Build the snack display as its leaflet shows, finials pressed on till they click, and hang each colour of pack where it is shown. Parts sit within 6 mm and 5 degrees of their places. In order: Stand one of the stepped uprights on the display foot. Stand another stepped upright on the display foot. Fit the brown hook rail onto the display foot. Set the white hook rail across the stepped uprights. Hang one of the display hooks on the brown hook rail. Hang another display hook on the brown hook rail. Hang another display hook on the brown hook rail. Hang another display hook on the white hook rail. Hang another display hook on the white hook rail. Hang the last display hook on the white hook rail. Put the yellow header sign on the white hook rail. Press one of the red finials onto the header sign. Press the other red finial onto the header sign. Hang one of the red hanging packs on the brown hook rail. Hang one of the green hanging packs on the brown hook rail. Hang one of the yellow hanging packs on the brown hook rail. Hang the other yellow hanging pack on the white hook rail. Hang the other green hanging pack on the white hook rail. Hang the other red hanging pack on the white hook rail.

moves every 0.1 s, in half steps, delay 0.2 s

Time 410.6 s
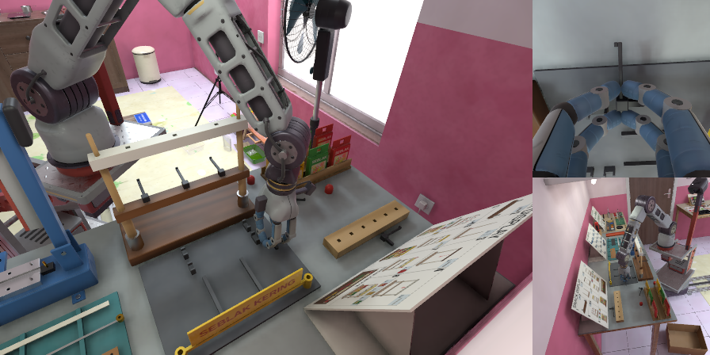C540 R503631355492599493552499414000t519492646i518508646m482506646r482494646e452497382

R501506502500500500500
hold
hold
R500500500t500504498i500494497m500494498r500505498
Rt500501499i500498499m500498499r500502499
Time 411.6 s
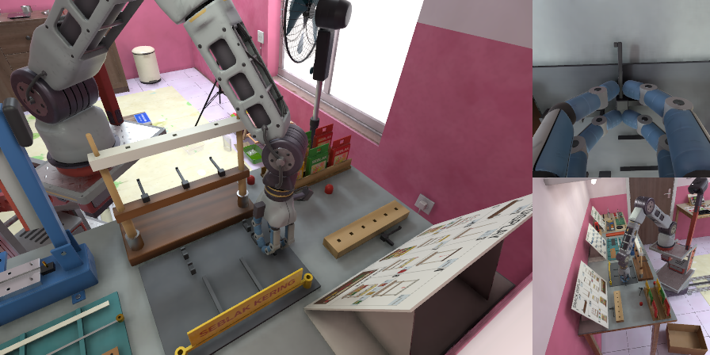C540 R502633355491599493552499414003t519491647i518510647m482508646r482493646e452498381

R506484503496500509500t500495500i500505500m500506500r500494500
R511480508492500515500t500496500i500504500
R516482509487500523500r500495501
R524488515480500534500
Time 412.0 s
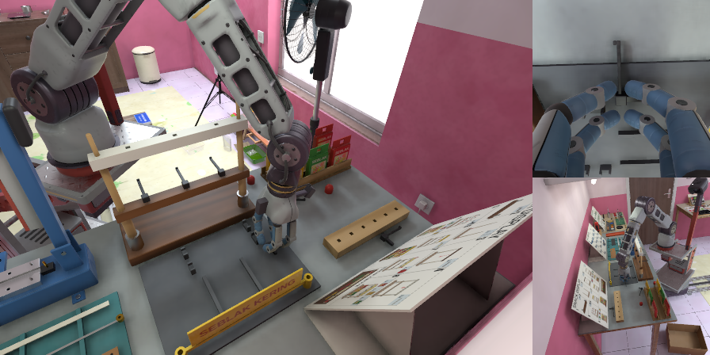C540 R503630356486599491552499414011t519486647i518514647m482512646r482488646e453498383

R529494516474500541500
R530498518474500544500
R527500517474500541500
R525500516477500537500
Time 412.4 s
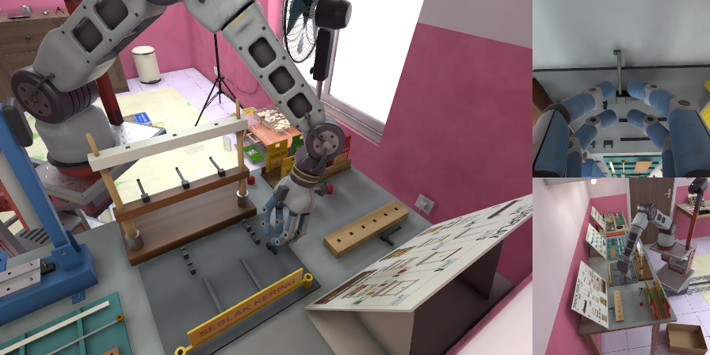C540 R508628358462589477552500415012t519486647i518514647m482514646r482486647e464509390

R520500512480500531500
R513500507489500517500
R504502503495500507500
hold
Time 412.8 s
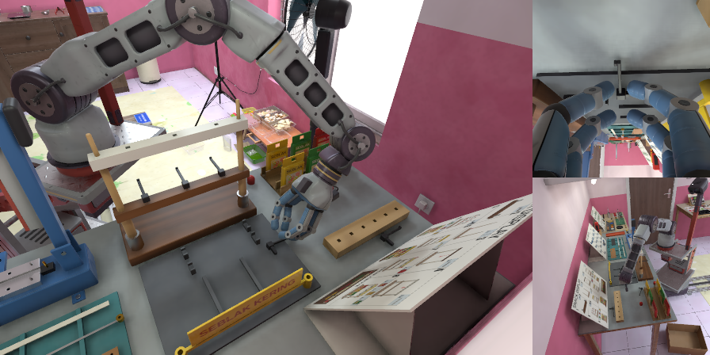C540 R511628361444576466552500414013t519486647i518514647m482514646r482486647e472522395

hold
hold
R500512500
R501522502503500501500
R499530503
